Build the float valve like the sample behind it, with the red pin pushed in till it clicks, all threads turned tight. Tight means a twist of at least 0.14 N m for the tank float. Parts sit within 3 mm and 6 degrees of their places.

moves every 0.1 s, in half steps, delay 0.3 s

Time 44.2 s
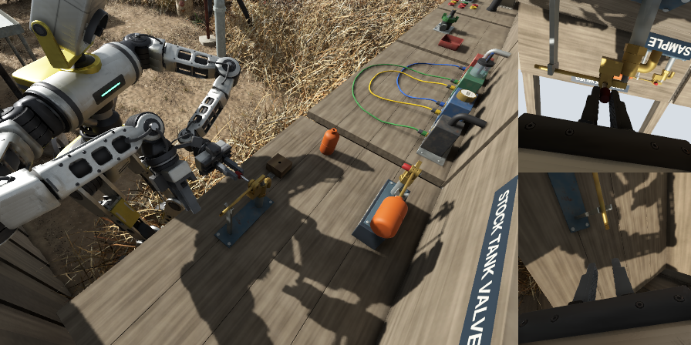C549 R473636332542584465564446446024e406588294 L499645369578500437563500578016e482619466

hold
L503498499
L505498498
L508500495
L507500492
L507500492
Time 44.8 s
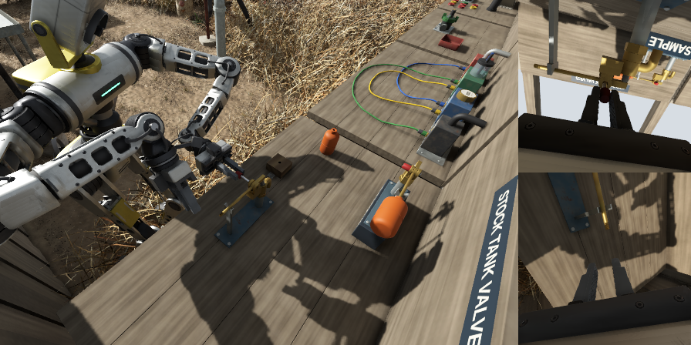C549 R473636332542584465564446446024e406588294 L500644368578500437563500578016e482618466

L508500495
L509500493
L509500493
L509500493
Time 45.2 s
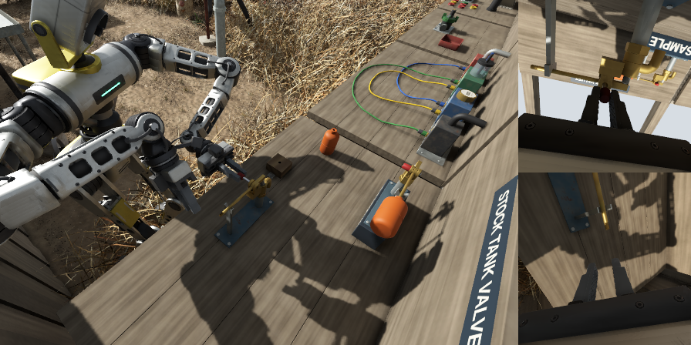C549 R473636332542584465564446446024e406588294 L501644367578500437563500578016e482618465

L509500493
L512500492
L512500492
L510500491e501492492
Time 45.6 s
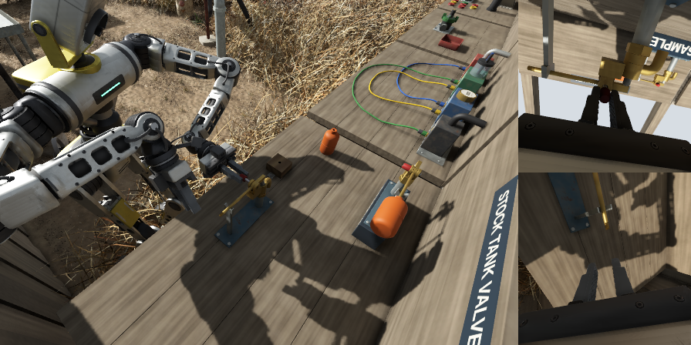C549 R473636332542584465564446446024e406588294 L503644366578500437563500578016e482618464

L513500490
L516500487
L518500486
L518500486
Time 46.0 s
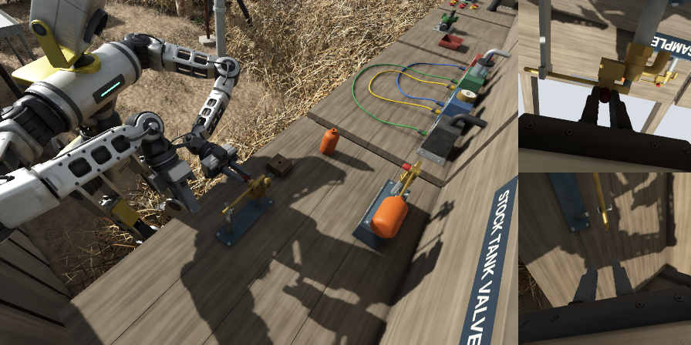C549 R472636332542584465564446446024e406588294 L504644365578500437563500578016e482617463

L518500488
L518500486
L518500486
L518498486
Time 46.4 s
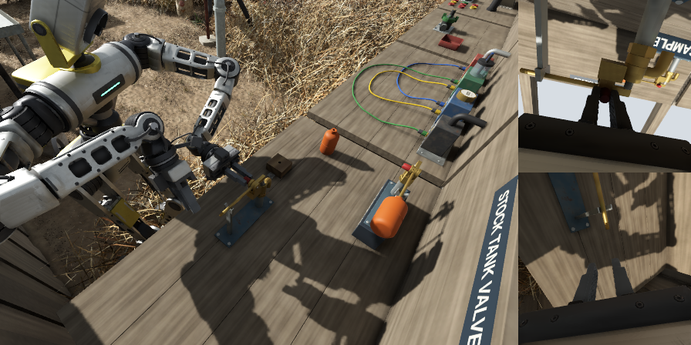C549 R472636332542584465564446446024e406588294 L506644363578500437563500578016e482617462

L519498484
L518498486
L516500487
L513500490
L509500493
L506500496
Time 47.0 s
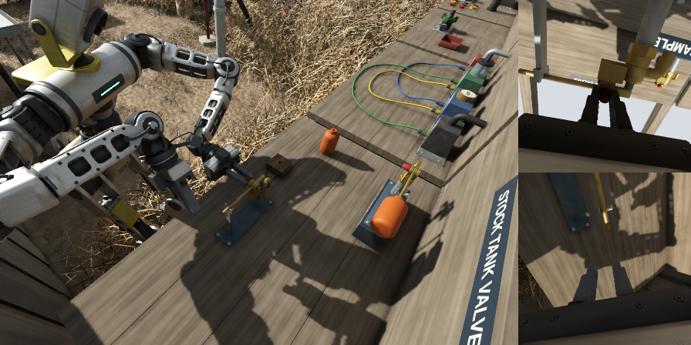C549 R472636333542584465564446446024e406588294 L506644363578500437563500578016e482617462

L503500497
L500500500
hold
hold
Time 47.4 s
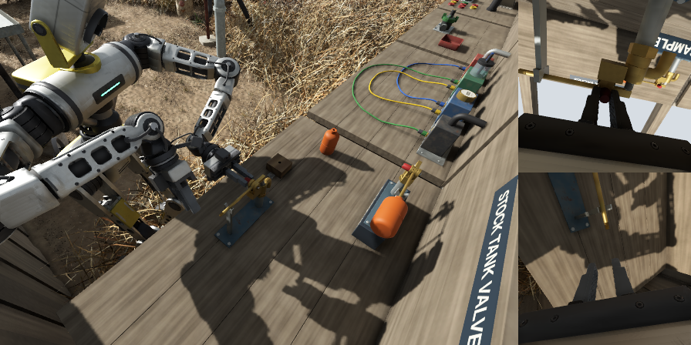C549 R473636332542584465564446446024e406588294 L506644363578500437563500578016e482618462

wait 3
L497500501
hold
hold
L497500501501500498518
hold
hold
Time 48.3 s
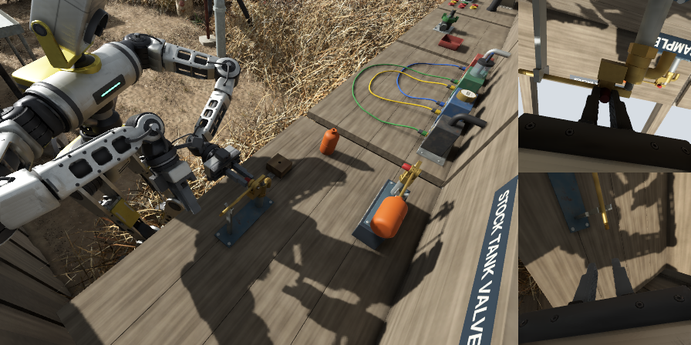C549 R473636332542584465564446446024e406588294 L506644363578500437563500578016e482618462

hold
R500490500 L496500505
R500470500 L487500512
R500458500 L478494519
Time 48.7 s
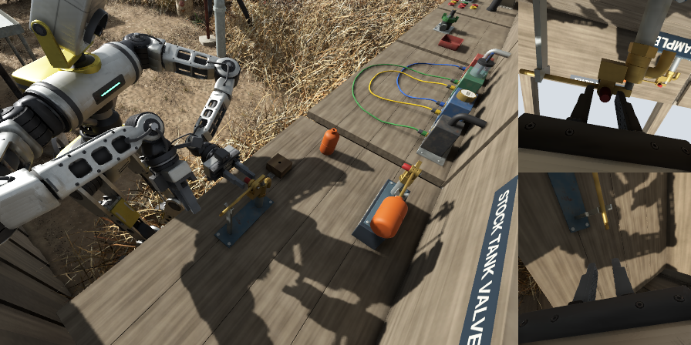C549 R473636332542584465564446446024e406588294 L506644363578500437563499578034e482618462

R500454500 L468484526
R500464500 L472462523
L487434512e506456513
L497416503
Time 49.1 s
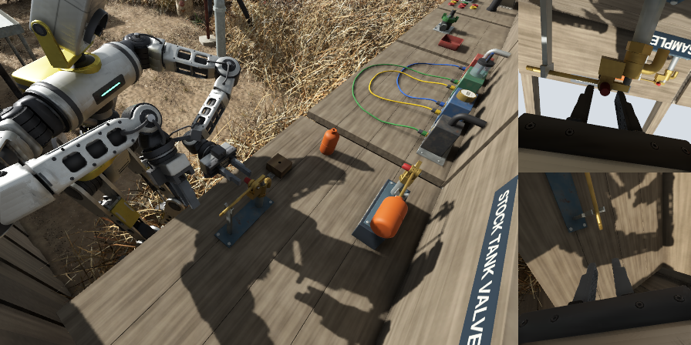C549 R473628332542584465564446446024e405585294 L501643367578500437563499578034e482617465

L498414499
R500500500 L498430499
L500454500
L500476500
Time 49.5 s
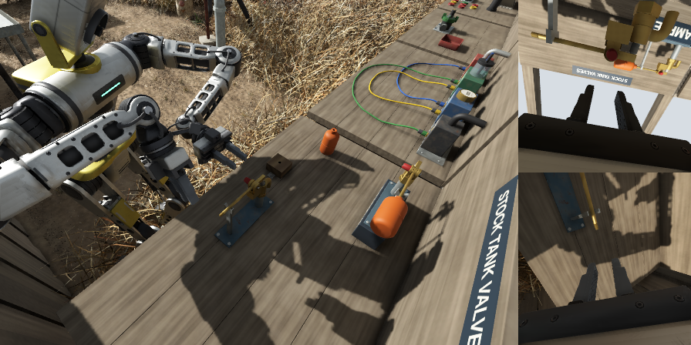C549 R473626332542584465564446446024e405585295 L499626369578500437563499578034e483607468

L500490500
hold
hold
B501500503
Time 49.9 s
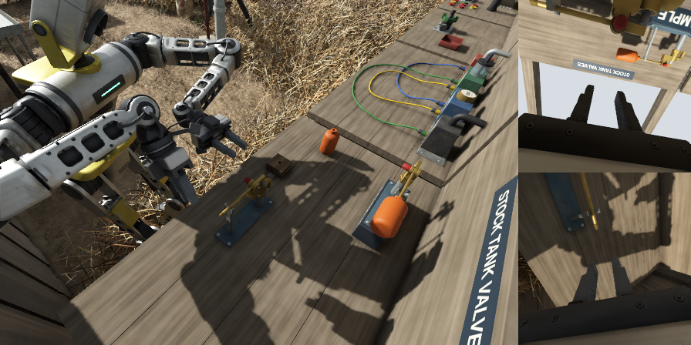C549 R473626332542584465564446446024e405585295 L499619369578500437563499578034e483603469

B505500513
B510500528
R504500501 L504502501 B516501542
B521501553
L503500503 B524501561
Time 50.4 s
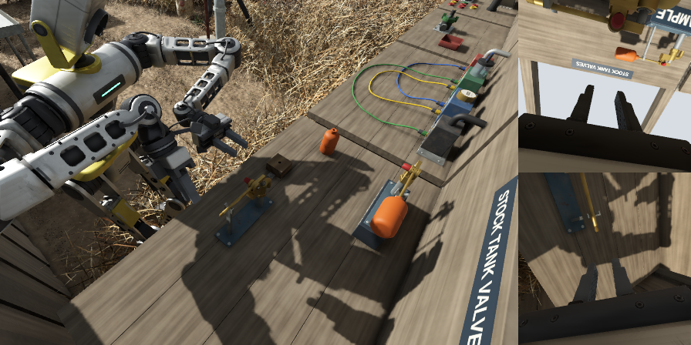C549 R476626334543584467566446448024e412585295 L501619372579500439561499579034e482603472

R502502501 B526502567
B527502571
R501500503 B527502571
B526501567
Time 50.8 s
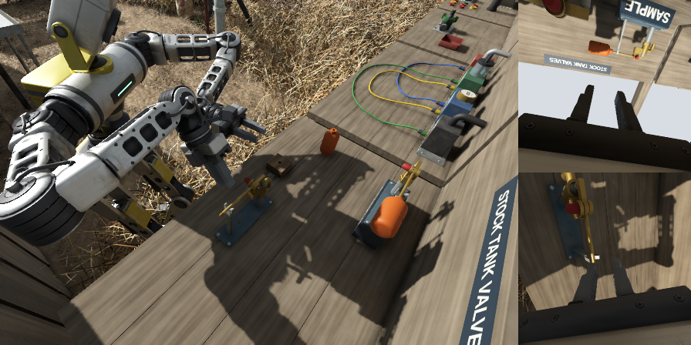C549 R498626350548584474574446460024e444585301 L517620392589500454546499589034e480603489

B523501561
B519501552
L498500499 B515501540
B511501527
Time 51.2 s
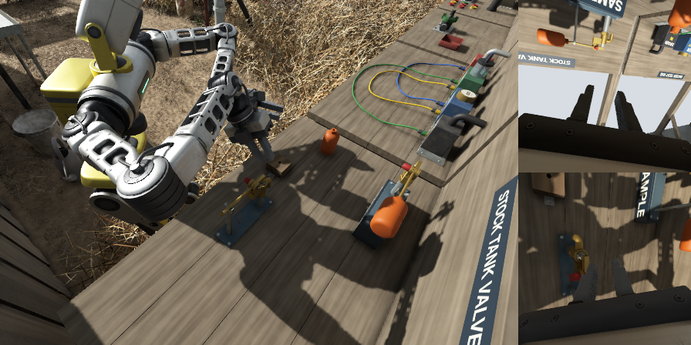C549 R524626377552584486581446478024e478584315 L531620422597500476524499597034e474603506

R497500497 L499500497 B505500513
R498500495 L500500496 B501500499
B501500487
B503500475
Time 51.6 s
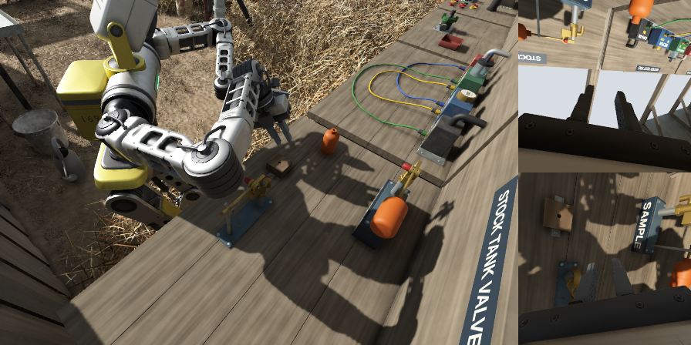C549 R531626389553584491583446486024e491585323 L535620435599500484516499599034e471603513

B505500464
R501500498 B506500454
B507499446
L501500498 B508499439
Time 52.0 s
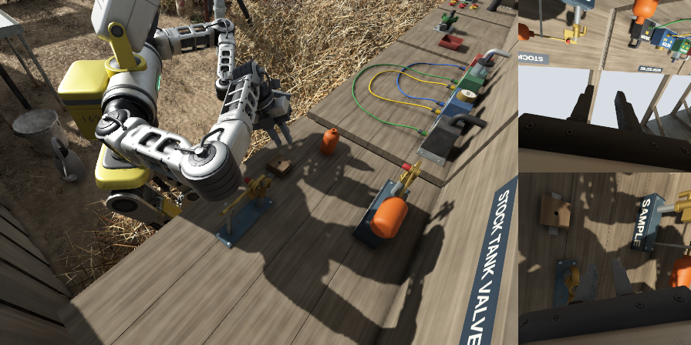C549 R530626383553584488582446481024e485585317 L537620427598500479521499598034e479604508

B509500432
R498500499 B509500427
R498500499 L498500499 B510499425
B510499424
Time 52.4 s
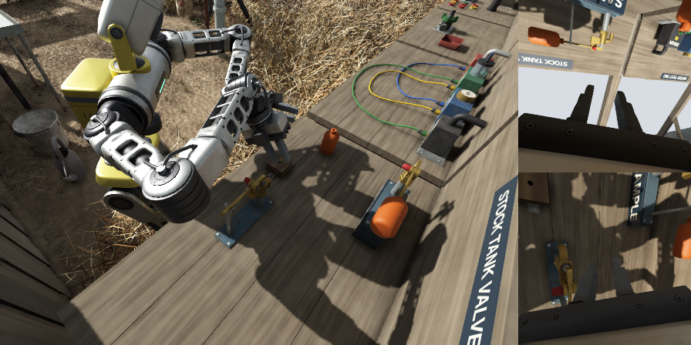C549 R526626362550584479577446467024e469585305 L540620405593500462538499593034e498604493

B510499425
B509499428
B508500432
B508500438
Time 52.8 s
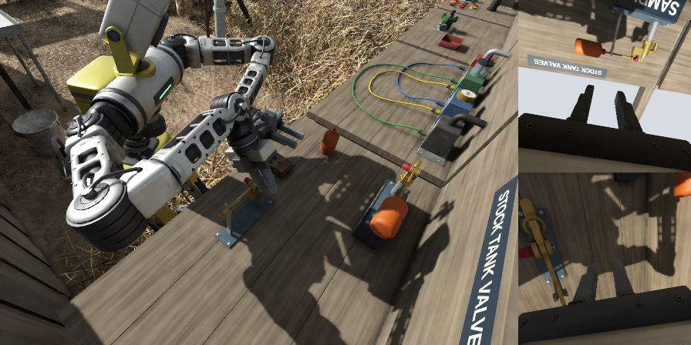C549 R513626333543584467566446448024e446585294 L538620371580500440560499580034e518604470

B507500446
R502500501 B506499455
B505500464
L501498503 B503500475
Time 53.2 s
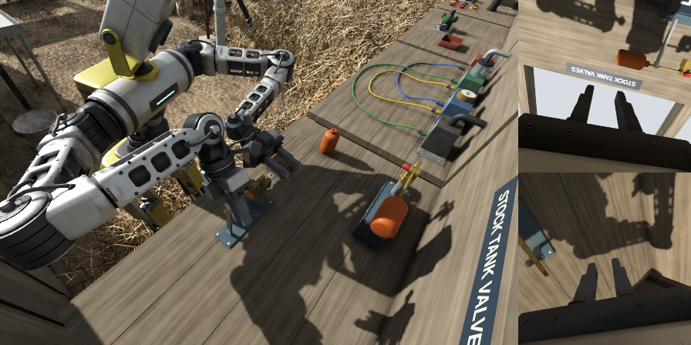C549 R498626315536584459555446436024e425585289 L530620347567500425575499567034e531604448

R501500503 B501500486
R501500503 L501500503
hold
hold
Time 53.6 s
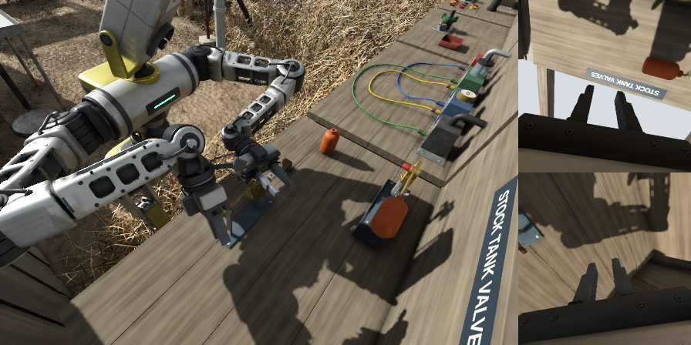C549 R492626308532584456549446432024e416585288 L526620338560500420580499560034e534604438

hold
hold
R504494500497496497540 L506504511501496503540
R511488500495492492540 L514508525503492508540
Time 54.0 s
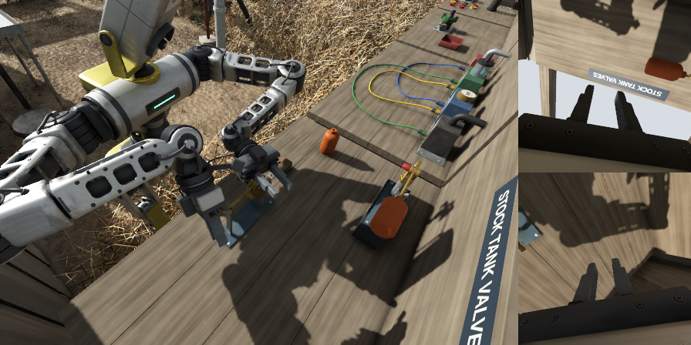C549 R491626308532584456549446432024e417585288 L526620338560500420580499560034e534604438

R518478498491488486540 L526512544505486515540
R525468497486482482526 L536518561505478519516
R529464498483480478500 L543522572507474522500
R531462497482478476500 L545524577508474523500
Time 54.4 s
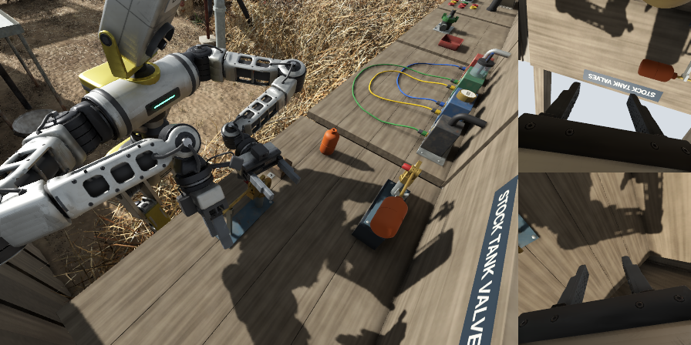C549 R494623308540580455549440437064e415585288 L529621343565505424576503565086e535604442

R530462499482478476500 L544524579508474523500
R530462499482478476500 L543524579508474523500e500494556
R530460499482478476500 L543522579508474524500e496492554
R530460499482478476500 L543522579508472524500e497492559
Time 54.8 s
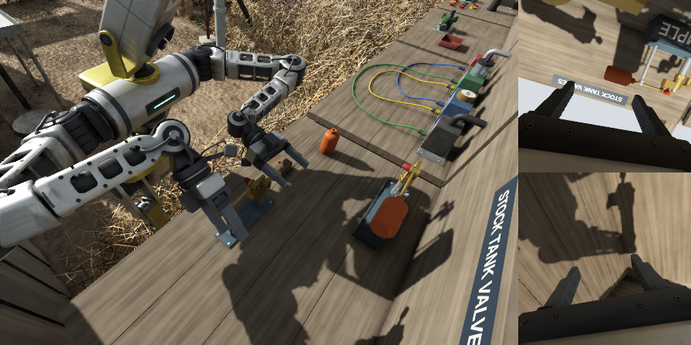C549 R500615307560565453546424454079e412585287 L538627360576522439561510579091e536605454

R530460501482478476500 L543524579510472525500
R530462501483478476500 L543524579510474523500
R528460500483478476500 L542524580508474523500
R527460502482478476500 L540524580508474523500
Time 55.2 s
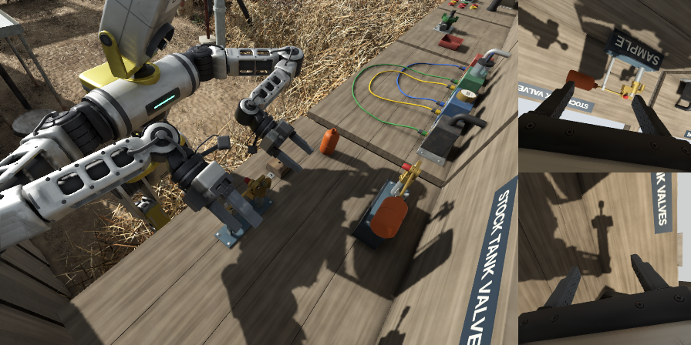C549 R507606307578545457537411473079e408588286 L548632378581540457541515590091e535603466

R527460502482478476500e482508497 L540524580508474524500
R527460502482478476500 L540522580508472524500
R526458504482478476500 L538522579508472523500
R526460504483478476500 L536522578508474523500
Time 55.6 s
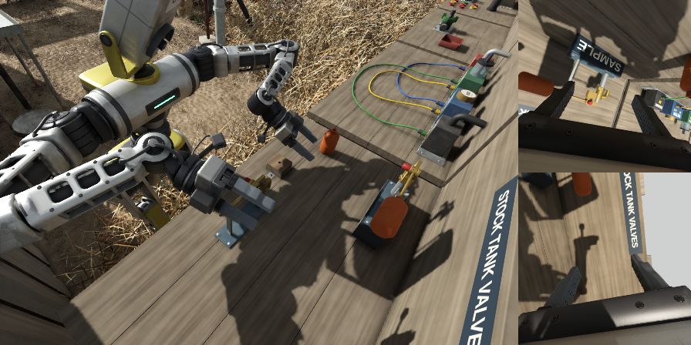C549 R513597308591524467523403491079e404590286 L557637396579557476520514597091e531603479

R525460501483478476500 L538522579508474523500
R525460503482478474500 L538522579508474524500
R524460505482478474500 L536522578510474525500
R524460505483478476500 L536522578510474523500
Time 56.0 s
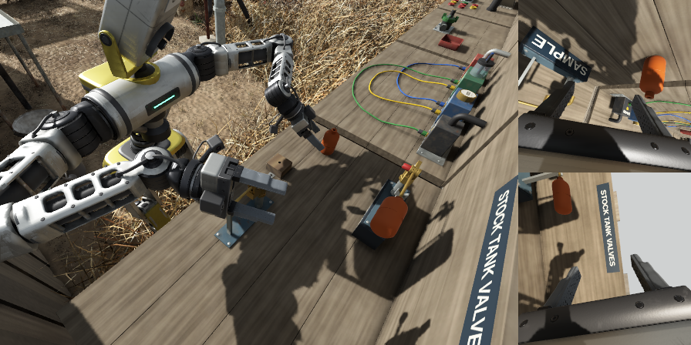C549 R519588309598503481505400507079e402594285 L565642414570571495497510599091e527603488

R522460504483478476500 L535524571507476520500
R519466505483480478500 L533528560504480517500
R514476503487486484500 L527528536505490510500e495496507
R508484501493492491500 L519526516503496503500e499496502
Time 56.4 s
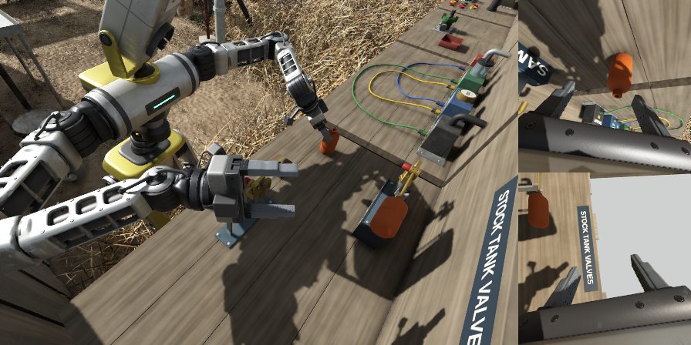C549 R525578310598481501481404521079e404599284 L574648432554583513475501597091e524604494

R504492501498496495500 L509514504e502506501
L502506501e500504500
hold
L500500500
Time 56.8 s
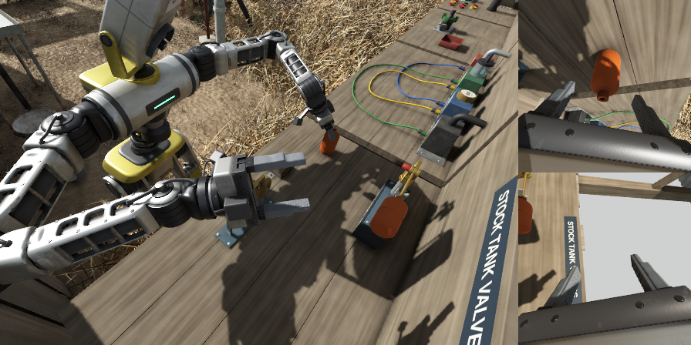C549 R527575310597475508474406524079e406603284 L577652436551585516472499596091e523604494

hold
L504504501
L507512503
L513524505
L519534505
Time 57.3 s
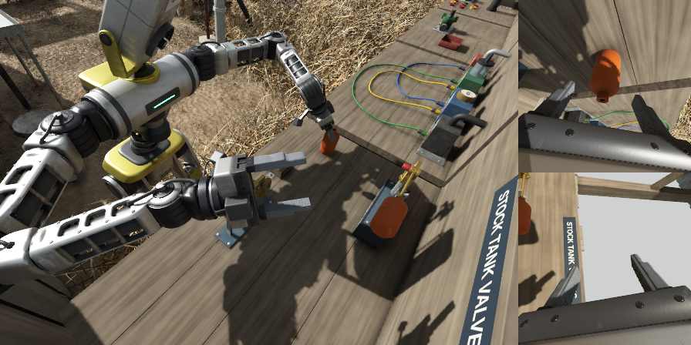C549 R527575310597475508474407524079e406603284 L577653436551584516472499596091e523604494

L525540508
L526542510
L524540509
L521536508
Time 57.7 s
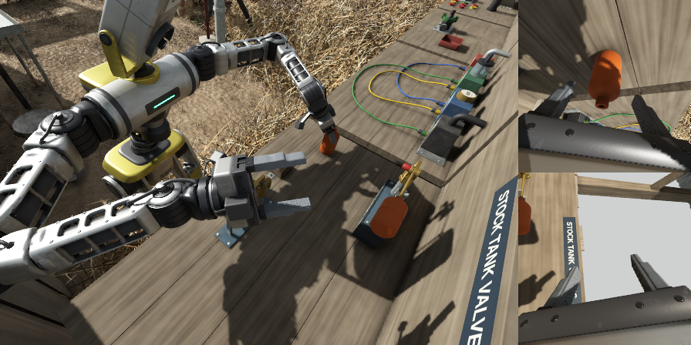C549 R527575310597475508474407524079e406603284 L581659437551584516472498596091e524606494

L516526504
L510516502
L504506501
hold
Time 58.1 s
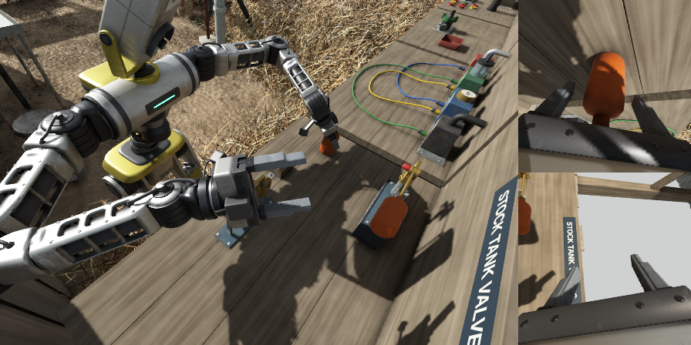C549 R527575310597475508474407524079e406603284 L586667439551584517472498596091e524608492

L500500500500500500462
L500500500
hold
hold
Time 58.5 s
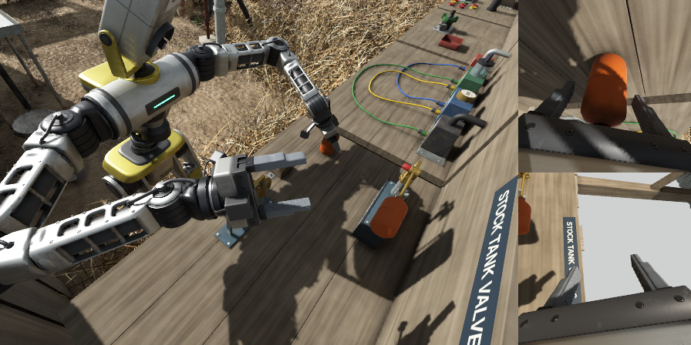C549 R527575310597475508474407524079e406603284 L587669439551584516472498596091e525609492

hold
hold
R499496504494498498500 L500490500
R496494509489494496500 L500480500
R492490516481490495500 L500462500
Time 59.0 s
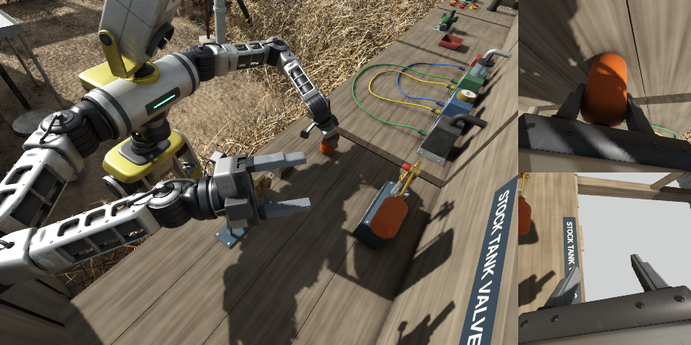C549 R527575310597475508474407524079e406603284 L587669439551584516472498596057e525609492

R488488521473488492500 L497448497499500502500
R485490522469488490500 L483444483495498507500
R481496521468490490500 L467446468492496510500
R475504516466490487500 L449452450489494517500
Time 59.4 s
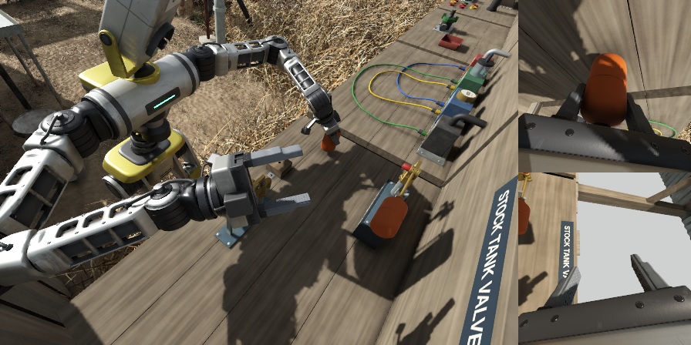C549 R525573314594472518468412535079e406605284 L587661439551585516472499596057e524607493

R468514511466490487500 L435456436487492523500e515476473
R463526503467492485500 L429458428484492524500
R458532499468494483500 L427458427484490526500
R456536496466496483500 L427460429483490528500
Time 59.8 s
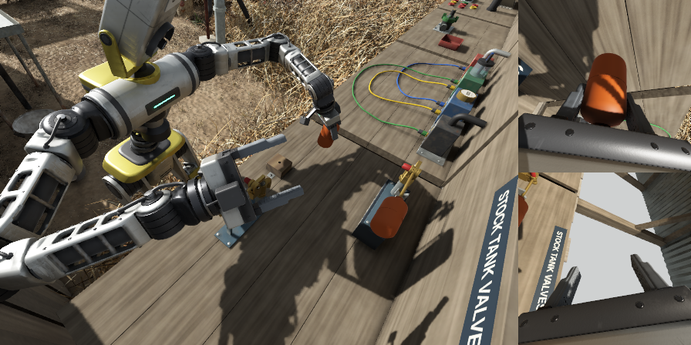C549 R520574317590471532457427553079e403613284 L576650429539591511468503595057e526603489

R455540493466496483500 L427460429484490526500
R453542495469496481500 L427458427484490526500
R453540495469496481500 L427456427482492525500
R455540495466496483500 L427456429482492525500
